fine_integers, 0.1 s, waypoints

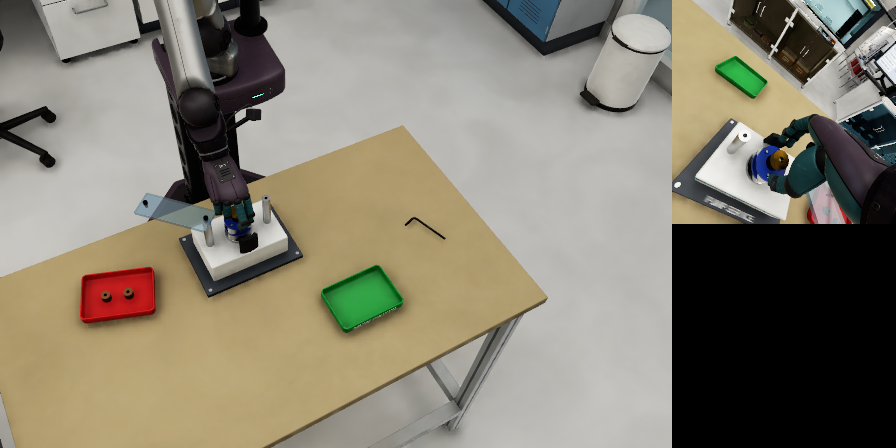R 515 -95 145, 0 0 -100, 100 7 0, 50, tips 15 14 124, 24 79 125, 6 80 126, -10 40 65, -22 40 58. Base. Camera 1347 -325 1255, -52 29 -80, 43 90 5
51481,-9543,14506,-21395,-22993,86,5050,1466,1385,12446,2356,7897,12535,613,7973,12564,-959,4037,6529,-2172,3961,5836,0,0,0

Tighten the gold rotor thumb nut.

53060,-8330,14431,-21352,-23059,1,5054,1472,1325,12441,2354,7974,12530,607,8000,12562,-959,4053,6654,-2109,3859,6003,-1,17,9
